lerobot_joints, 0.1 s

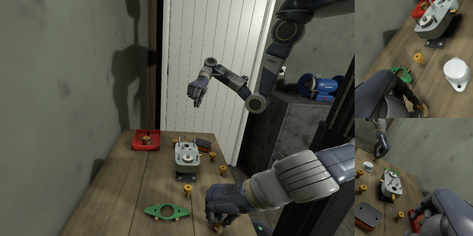R joints 40 12 0 100 59 -110 -77, 396 -257 172, 16 27 -95, 48 82 31, 10, tips 15 29 125, 15 65 125, 6 43 74, -10 40 66, -21 39 59. L joints 25 -7 -2 100 31 -73 -59, 394 228 37, 0 0 -100, -84 54 0, 1, tips 15 -35 124, 16 -58 126, 7 -44 67, -10 -41 59, -21 -40 54. Torso joints 730. Base. Camera 534 518 430, -6 -92 -39, -100 4 6
{"right_j1.pos": 40.4, "right_j2.pos": 12.3, "right_j3.pos": -0.4, "right_j4.pos": 99.9, "right_j5.pos": 59.4, "right_j6.pos": -110.2, "right_j7.pos": -76.6, "right_grip.pos": 11, "right_thumb_x.pos": 15.1, "right_thumb_y.pos": 28.9, "right_thumb_z.pos": 124.6, "right_index_x.pos": 15.0, "right_index_y.pos": 65.3, "right_index_z.pos": 125.0, "right_middle_x.pos": 6.3, "right_middle_y.pos": 43.4, "right_middle_z.pos": 73.8, "right_ring_x.pos": -9.7, "right_ring_y.pos": 40.4, "right_ring_z.pos": 66.2, "right_little_x.pos": -21.1, "right_little_y.pos": 38.9, "right_little_z.pos": 59.4, "left_j1.pos": 25.1, "left_j2.pos": -6.7, "left_j3.pos": -2.5, "left_j4.pos": 100.5, "left_j5.pos": 31.0, "left_j6.pos": -73.2, "left_j7.pos": -59.1, "left_grip.pos": 1, "left_thumb_x.pos": 15.4, "left_thumb_y.pos": -35.0, "left_thumb_z.pos": 124.2, "left_index_x.pos": 15.8, "left_index_y.pos": -57.6, "left_index_z.pos": 125.6, "left_middle_x.pos": 6.8, "left_middle_y.pos": -44.0, "left_middle_z.pos": 67.3, "left_ring_x.pos": -9.6, "left_ring_y.pos": -40.6, "left_ring_z.pos": 59.4, "left_little_x.pos": -21.2, "left_little_y.pos": -39.7, "left_little_z.pos": 54.2, "t1.pos": 729.7, "forward.pos": 0.0, "left.pos": 0.0, "turn_left.pos": 0.0}

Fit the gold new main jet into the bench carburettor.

{"right_j1.pos": 40.4, "right_j2.pos": 12.3, "right_j3.pos": -0.4, "right_j4.pos": 99.9, "right_j5.pos": 59.4, "right_j6.pos": -110.2, "right_j7.pos": -76.6, "right_grip.pos": 11, "right_thumb_x.pos": 15.2, "right_thumb_y.pos": 27.9, "right_thumb_z.pos": 124.6, "right_index_x.pos": 14.8, "right_index_y.pos": 64.9, "right_index_z.pos": 124.9, "right_middle_x.pos": 6.2, "right_middle_y.pos": 43.5, "right_middle_z.pos": 74.0, "right_ring_x.pos": -9.7, "right_ring_y.pos": 40.4, "right_ring_z.pos": 66.3, "right_little_x.pos": -21.0, "right_little_y.pos": 38.2, "right_little_z.pos": 58.6, "left_j1.pos": 25.0, "left_j2.pos": -6.2, "left_j3.pos": -2.4, "left_j4.pos": 103.4, "left_j5.pos": 30.6, "left_j6.pos": -76.1, "left_j7.pos": -57.2, "left_grip.pos": 0, "left_thumb_x.pos": 15.9, "left_thumb_y.pos": -43.7, "left_thumb_z.pos": 121.6, "left_index_x.pos": 16.7, "left_index_y.pos": -49.3, "left_index_z.pos": 122.9, "left_middle_x.pos": 6.7, "left_middle_y.pos": -44.0, "left_middle_z.pos": 65.4, "left_ring_x.pos": -10.5, "left_ring_y.pos": -41.5, "left_ring_z.pos": 57.8, "left_little_x.pos": -21.0, "left_little_y.pos": -40.5, "left_little_z.pos": 53.2, "t1.pos": 729.8, "forward.pos": 0.0, "left.pos": -0.2, "turn_left.pos": 0.0}
